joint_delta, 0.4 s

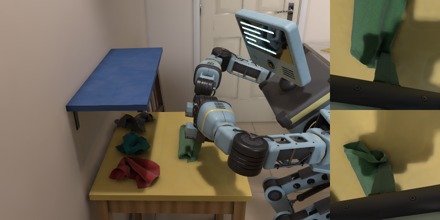R joints 149 24 -99 105 -85 82 -10, 538 -65 17, 19 1 -98, -98 0 -19, 0. L joints 142 32 -92 109 90 -89 -13, 539 109 16, 19 1 -98, -98 -1 -19, 0. Torso joints 176. Base. Camera 561 1156 715, 8 -90 -44, -100 -6 -5

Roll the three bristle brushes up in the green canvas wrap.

R497501501503507502501500 L496501501503506498502500
